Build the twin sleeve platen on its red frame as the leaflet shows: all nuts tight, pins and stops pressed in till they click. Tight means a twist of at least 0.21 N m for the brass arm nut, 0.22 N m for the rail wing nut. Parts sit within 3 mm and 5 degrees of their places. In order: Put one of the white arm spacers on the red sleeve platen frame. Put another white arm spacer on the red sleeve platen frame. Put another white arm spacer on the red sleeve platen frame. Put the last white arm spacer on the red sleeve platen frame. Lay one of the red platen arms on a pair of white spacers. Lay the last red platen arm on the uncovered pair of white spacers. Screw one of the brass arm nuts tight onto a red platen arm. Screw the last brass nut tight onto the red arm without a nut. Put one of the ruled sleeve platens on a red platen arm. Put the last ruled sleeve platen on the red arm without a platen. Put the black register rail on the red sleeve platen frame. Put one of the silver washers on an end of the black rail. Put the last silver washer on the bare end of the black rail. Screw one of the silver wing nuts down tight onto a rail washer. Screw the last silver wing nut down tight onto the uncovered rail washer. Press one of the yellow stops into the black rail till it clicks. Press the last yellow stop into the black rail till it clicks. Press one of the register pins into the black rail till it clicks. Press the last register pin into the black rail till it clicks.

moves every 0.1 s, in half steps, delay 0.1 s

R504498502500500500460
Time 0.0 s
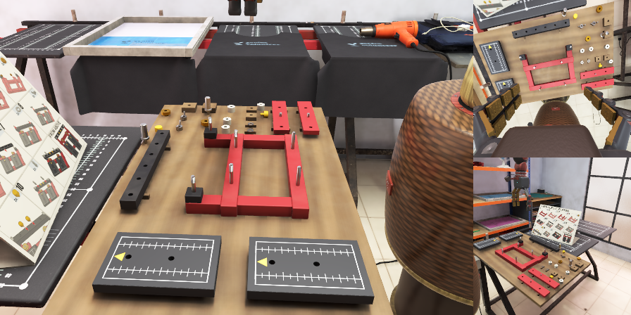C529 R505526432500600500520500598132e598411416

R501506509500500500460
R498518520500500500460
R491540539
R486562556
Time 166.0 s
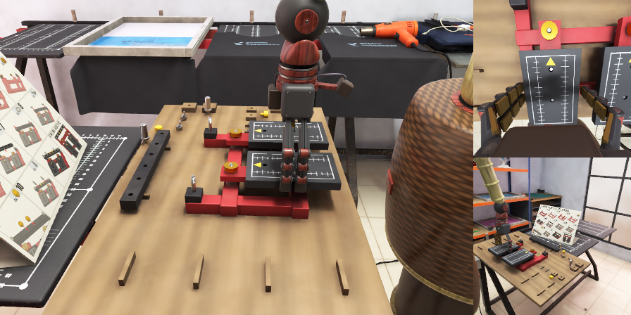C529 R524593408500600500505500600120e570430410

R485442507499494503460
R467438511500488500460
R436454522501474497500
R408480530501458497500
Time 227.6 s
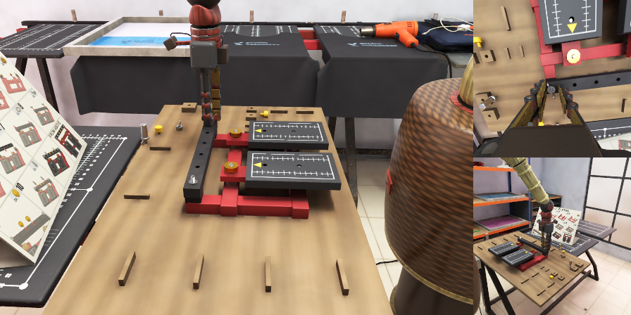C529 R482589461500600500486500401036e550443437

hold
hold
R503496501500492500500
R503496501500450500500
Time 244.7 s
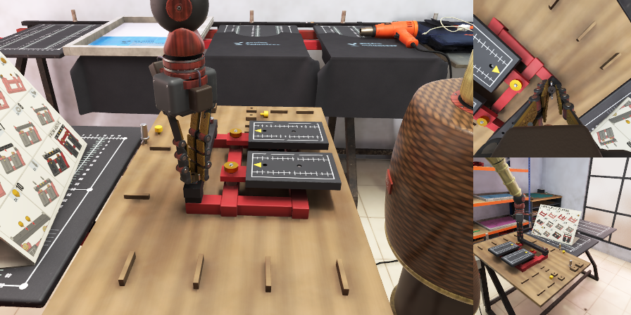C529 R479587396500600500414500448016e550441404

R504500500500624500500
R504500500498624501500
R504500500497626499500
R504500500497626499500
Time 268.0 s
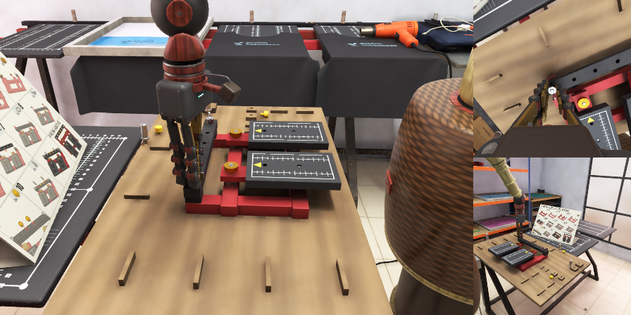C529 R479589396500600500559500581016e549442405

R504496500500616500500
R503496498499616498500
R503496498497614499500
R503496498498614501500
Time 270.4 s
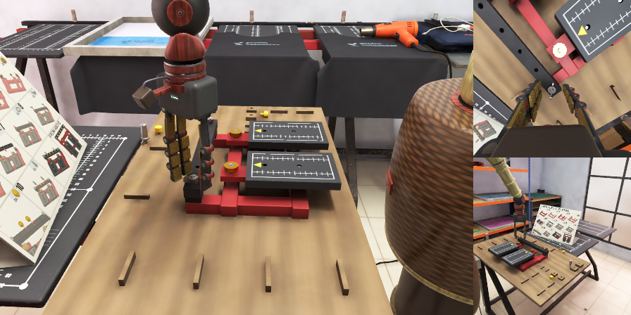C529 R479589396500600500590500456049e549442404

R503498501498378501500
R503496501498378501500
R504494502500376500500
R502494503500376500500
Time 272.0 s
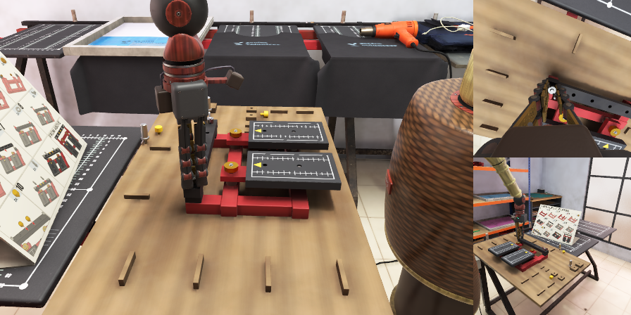C529 R479589396500600500469500595016e549442405

R504496500500540500500
R504496500500580500500
R504496500498598501500
R504496500498598501500
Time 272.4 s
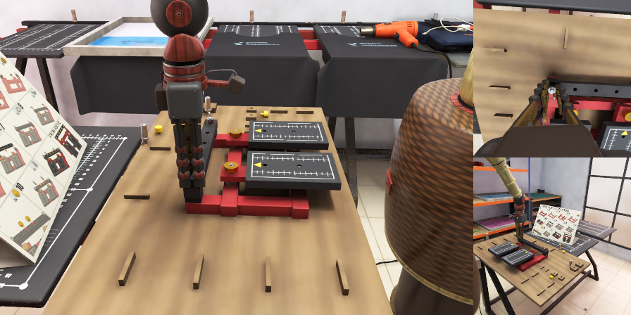C529 R479589396500600500513500599016e549442404

R504496500500594500504
R502496499500588500500
R502496499498586501500
R502496499498580501500
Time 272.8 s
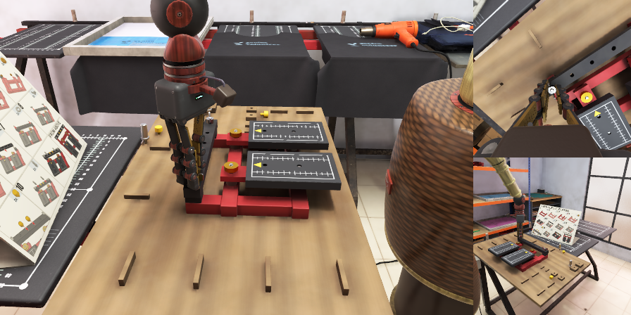C529 R479589396500600501569499572016e549442404

R503496501498552501500
R503496501498522501500
hold
hold
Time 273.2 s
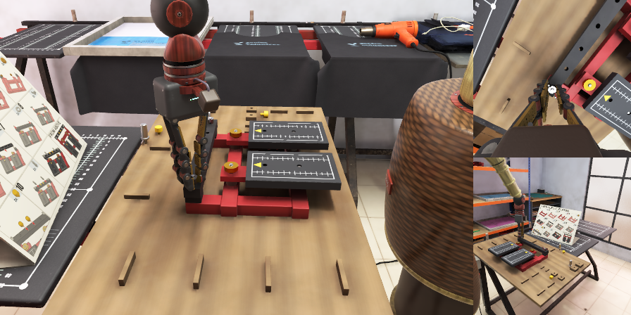C529 R479589396500600500583500556017e549442404

hold
hold
R503496501498504501515
hold
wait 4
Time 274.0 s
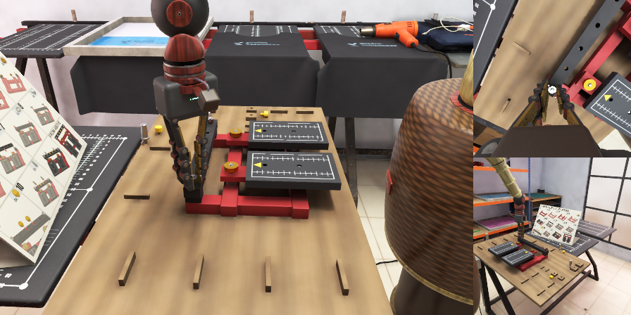C529 R479589396500600500584500555021e549442404

hold
hold
hold
hold
R502482503
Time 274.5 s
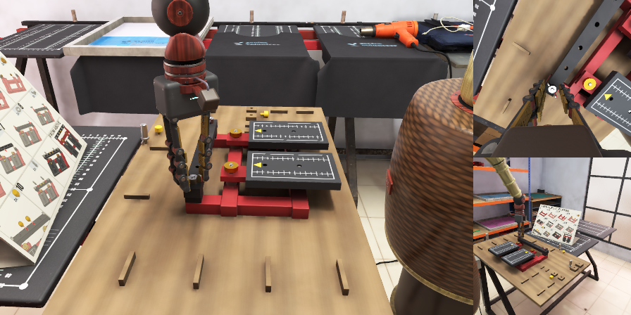C529 R479589396500600500584500554032e549442405

R502466506
R493452526
R483454551
R471470578
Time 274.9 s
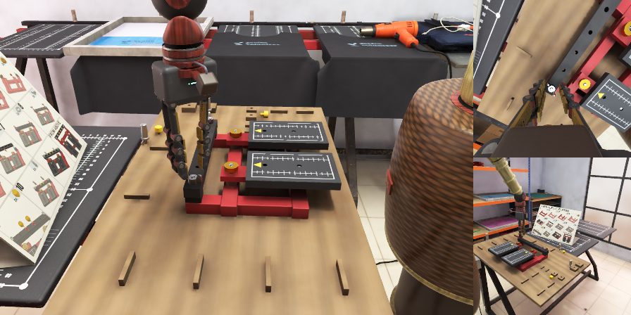C529 R477581401499600500584501554032e552438408

R465488594
R462496600
R462494600
R466496600
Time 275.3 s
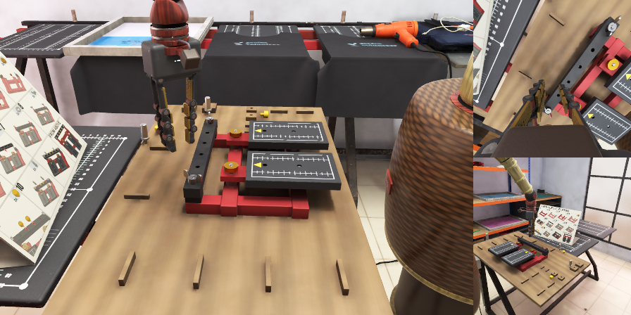C529 R469580421500600499584500554032e547441417

R464496601
R463496602
R463498602503498501500
R464498601
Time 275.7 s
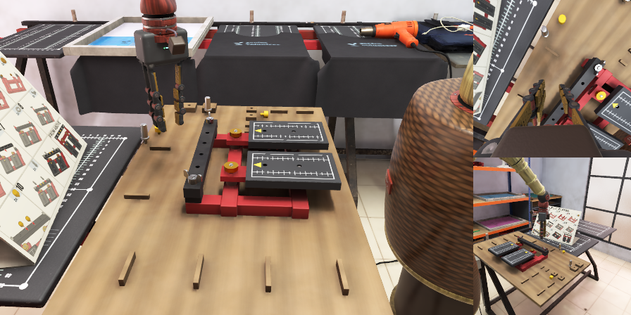C529 R461580442500600499584500555032e542446428

R463496602
R464498601
R464500601
R466512595
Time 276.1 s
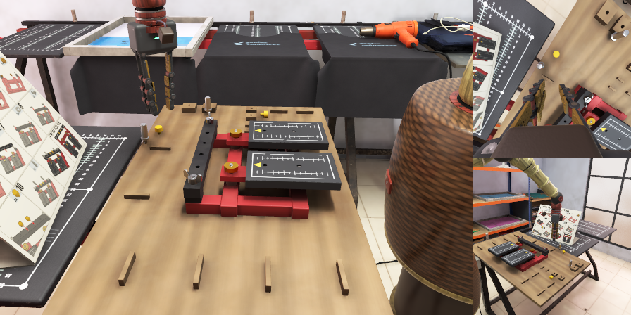C529 R453580463501600499583500555032e537454438

R467524587
R481544559
R490554530
R500548507
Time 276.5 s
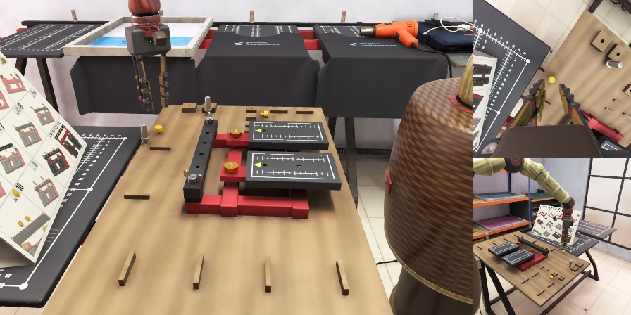C529 R447589477501600499584500555032e532465446

R501532497
R502514496
hold
hold
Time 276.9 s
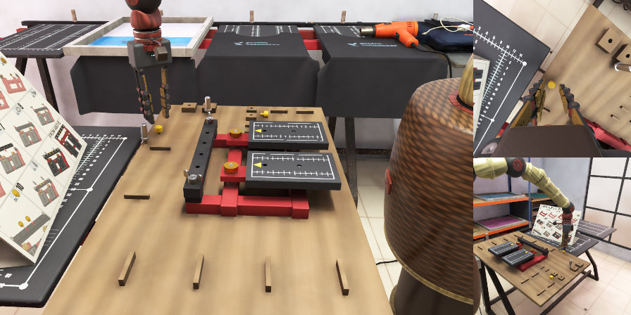C529 R447594477500600500584500555032e531467446

hold
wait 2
R501498497
hold
R502496496
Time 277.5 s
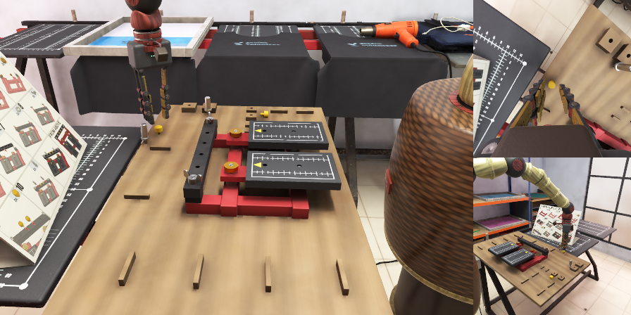C529 R447594477500600500584500555032e530468446

hold
hold
R503506501
R503514501
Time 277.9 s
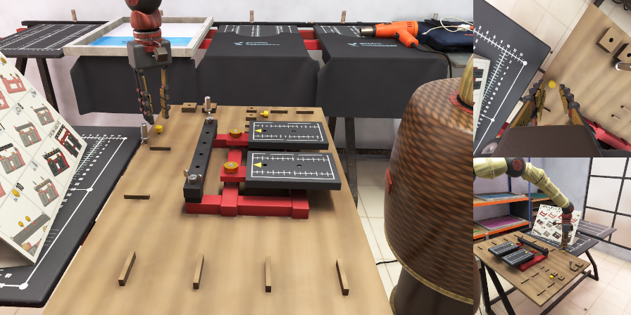C529 R447594476500600500584500555032e530468446

R502524499
R502526499500500500478
R503522498
R504514500
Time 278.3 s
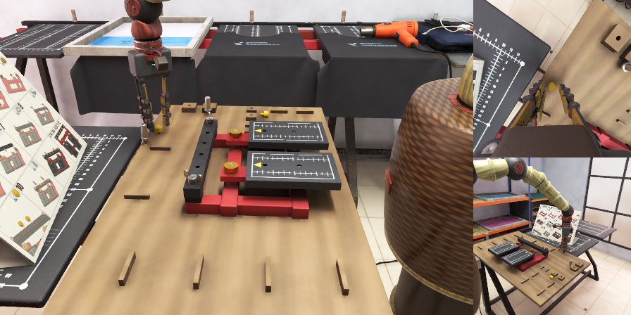C529 R447600476500600500584500555032e529471447

R503506501
hold
R502496499
hold
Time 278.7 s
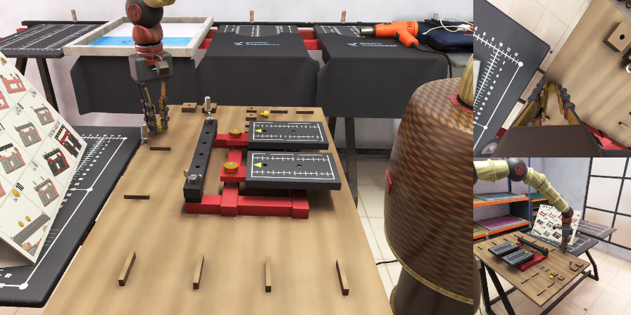C529 R447601476500600500584500555018e529472447

hold
hold
hold
R502480499
R502460499
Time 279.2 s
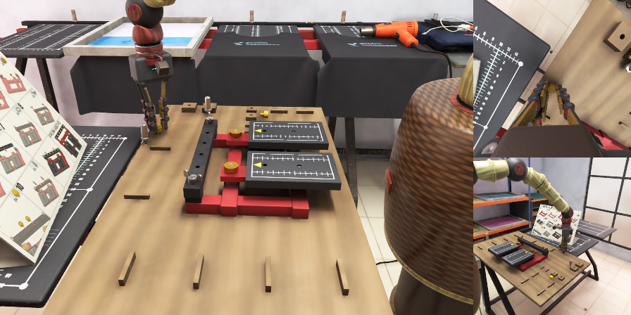C529 R447601476500600500584500555018e529471447

R502430499
R506412494
R517406475
R533420451
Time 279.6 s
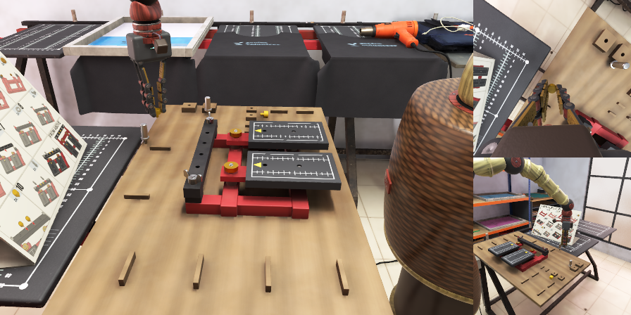C529 R448585474499600500584500555018e534460444

R546446426
R555470411
R559488406
R559494406
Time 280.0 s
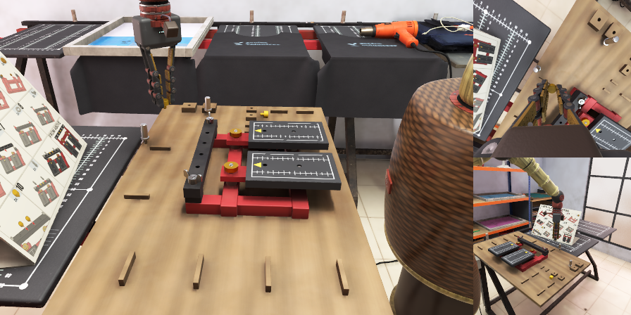C529 R459577457499600501583500555018e542447434

R560496408
R560496408
R558498409
R556498410
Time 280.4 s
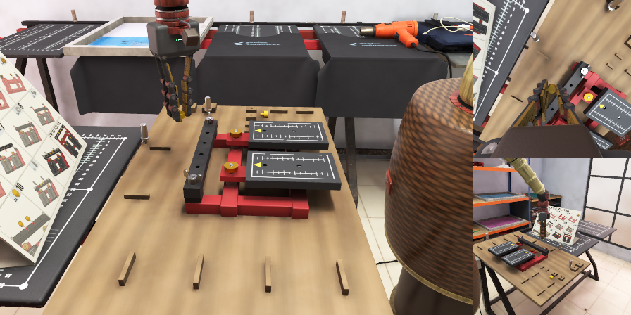C529 R471577438500600501584500555018e550439424

R550500421
R543502437
R531508459497500499500
R518510477
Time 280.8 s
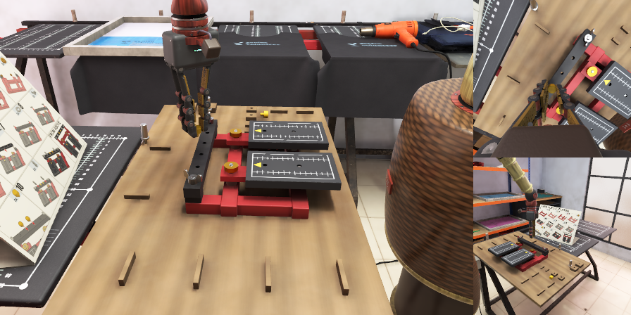C529 R480578424500600501584500555018e555436418

R508510490
R503502498
hold
hold
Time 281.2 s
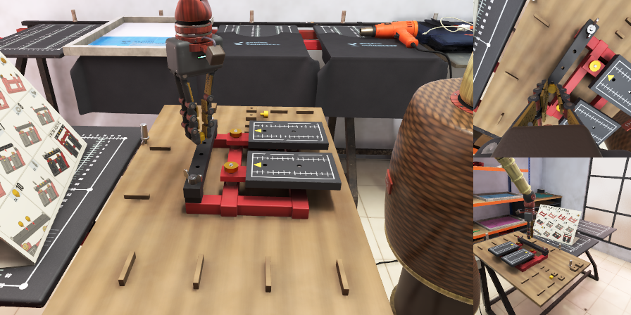C529 R481580422500600500584500555018e554436417

hold
R501496502
R500496504
hold
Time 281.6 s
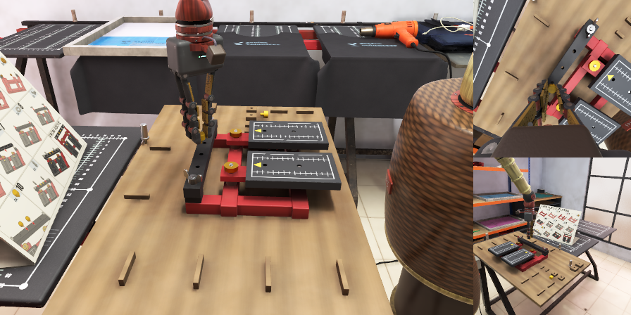C529 R480580422500600500584500555018e554436418

hold
hold
R504506500
R504516500
R503524501
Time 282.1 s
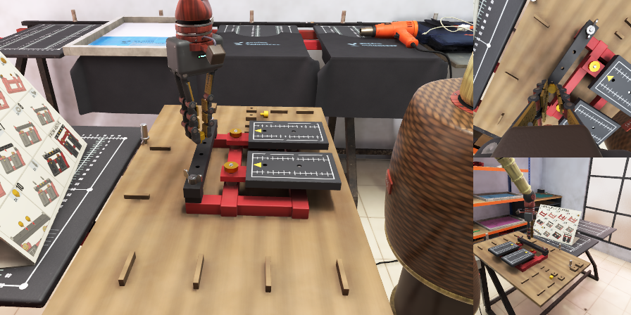C529 R481581422500600500584500555018e553437418

R501522502
R504516502
R504508502
R503506501
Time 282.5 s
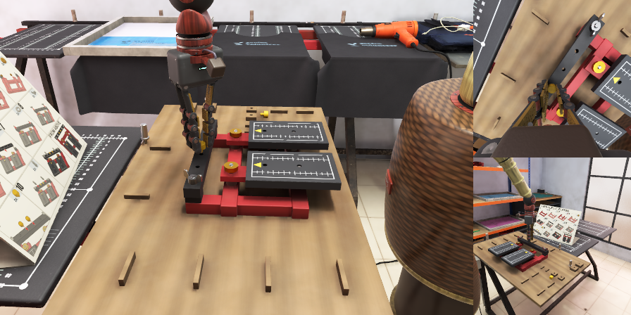C529 R481586422500600500584500555018e551439418

R503506501
R503504501
hold
hold
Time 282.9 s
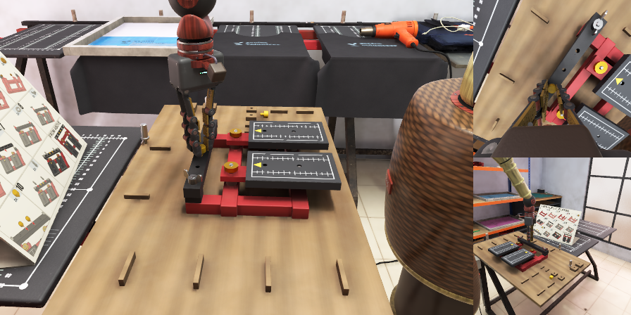C529 R481588422500600500584500555018e551440418

hold
R504502502
R503506501
R501510502
R501512502
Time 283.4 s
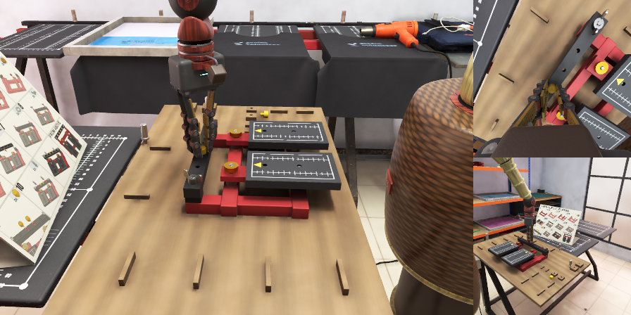C529 R481589422500600500584500555018e550441418

R504514502
R504518502
hold
hold
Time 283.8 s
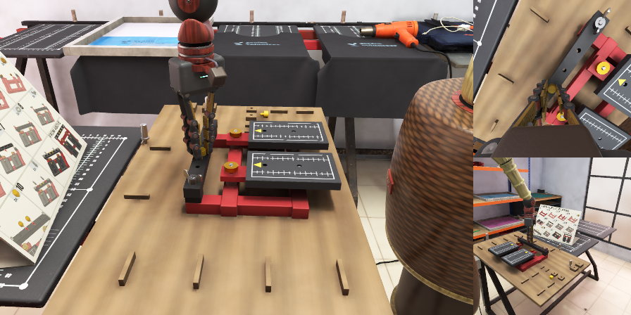C529 R481589422500600500584500555018e549442418

R503510501
R503502501
R503496501
R503492501
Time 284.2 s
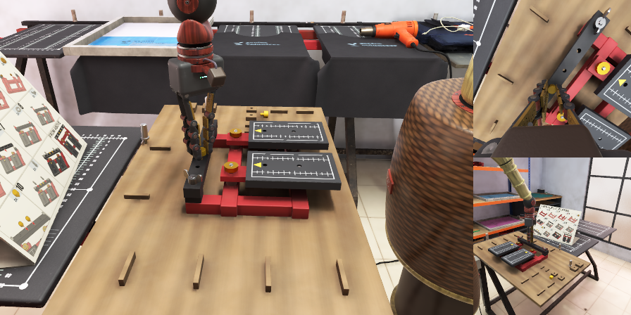C529 R481589422500600500584500555018e549441418

R503490501
hold
hold
R503494501
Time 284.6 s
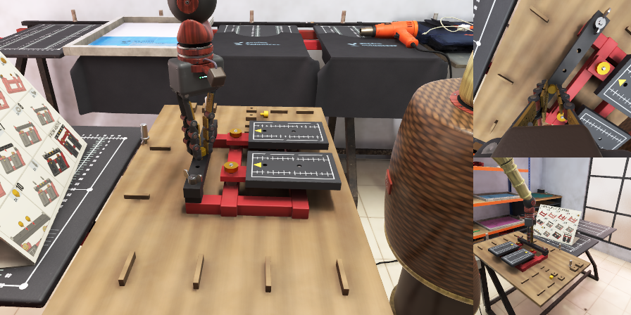C529 R481589422500600500584500555018e550441418

R503496501500500500511
hold
hold
hold
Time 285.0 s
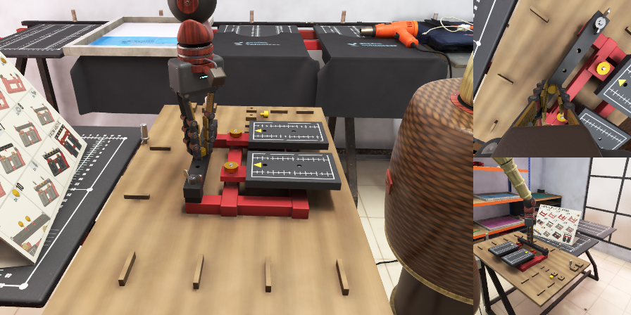C529 R481589422500600500584500555022e550441418

hold
hold
hold
hold
R504480502
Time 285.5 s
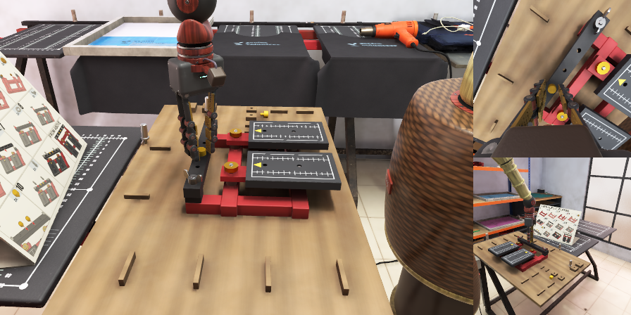C529 R481589422500600500584500555029e550441418

R504464507500500500496
R514454526500496500500
R528458551500488500500
R536468579500480500500
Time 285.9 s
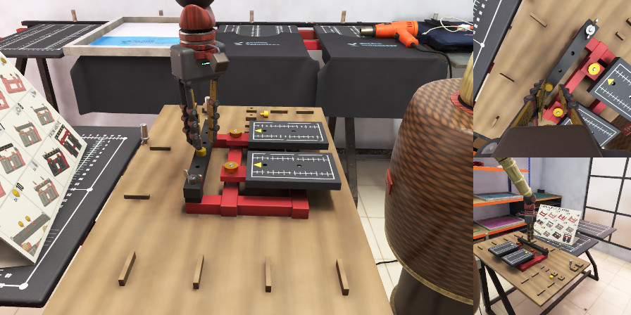C529 R483582427500600500581500558029e555436420

R544484595500474500500
R547496600500468500500
R547498600502464499500
R547498600502460499500
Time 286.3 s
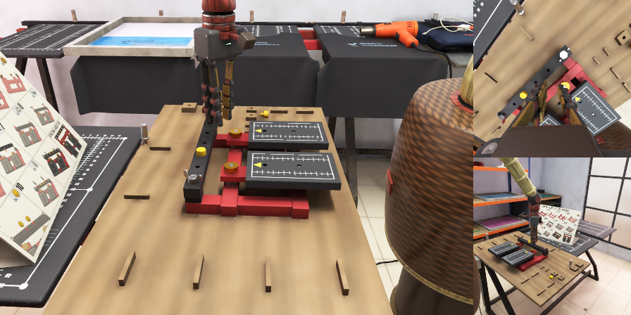C529 R492580448499600499566501575025e561433430

R550498601502456499500
R550498601502456499500
R547496600502456499500
R547496600502456499500
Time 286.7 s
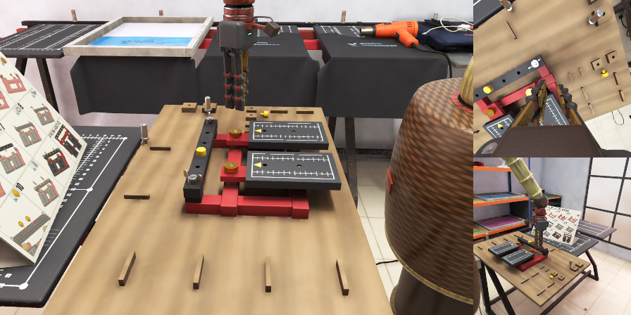C529 R502580469500600499540501592025e565433439

R547498600503458501500
R547500600503460501500
R549502599502462499500
R547514596503466498500
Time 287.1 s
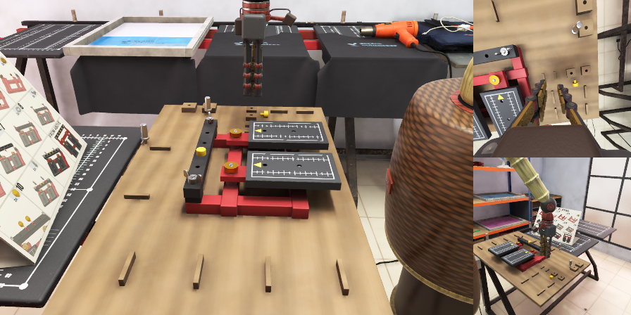C529 R511580490499600499511501599025e570434450

R540530586504470500500
R528548558503480501500
R515558528502488499500
R506552506
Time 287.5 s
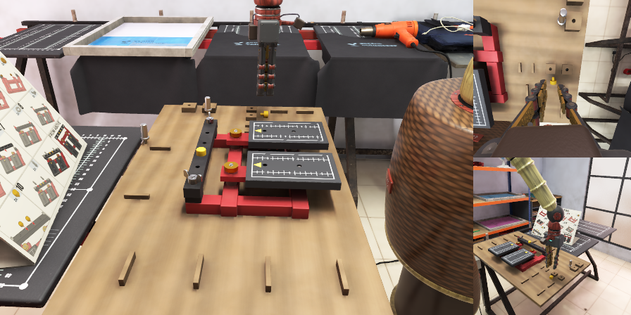C529 R517590504500600499495501600025e568441459

R501534497
R501514497
hold
hold
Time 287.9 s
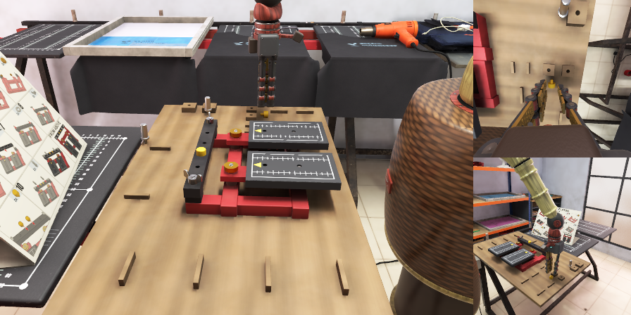C529 R517595504500600500495500600025e566443461

hold
R501498497
hold
hold
hold
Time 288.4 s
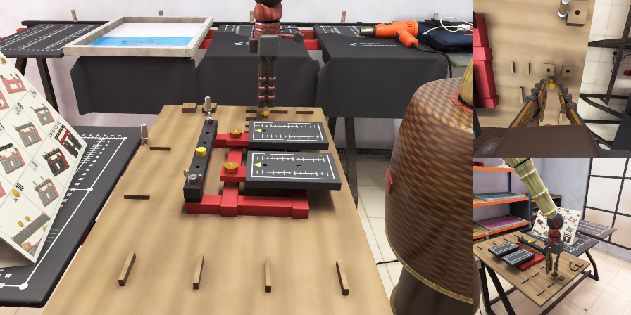C529 R517595504500600500495500600025e566444461

R502496496
R501496494
hold
hold
hold
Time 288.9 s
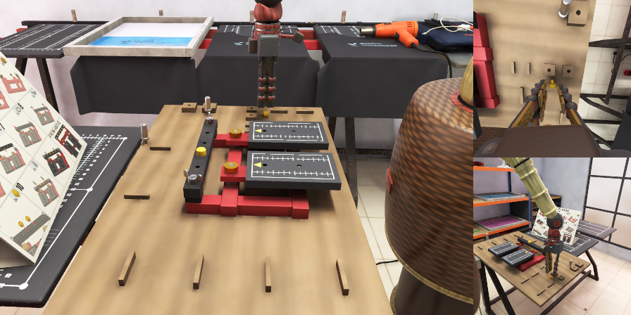C529 R517595503500600500495500600025e566443461

R508502490
R514504481500504500500
R517506478500506500500
R514504481501506502500
R510502489
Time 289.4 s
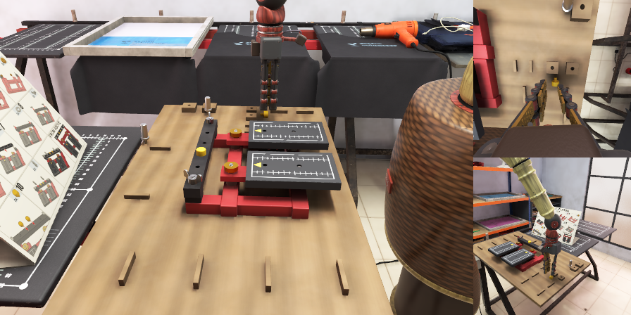C529 R520596500500600500498500600025e567443460

hold
hold
hold
R502502496
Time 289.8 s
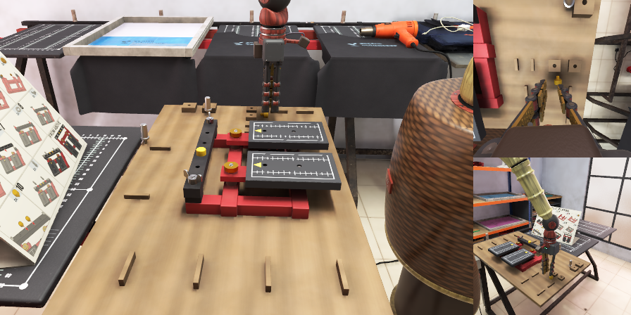C529 R520597500500600500499500600025e567443459

R502508496
hold
R502500499
hold
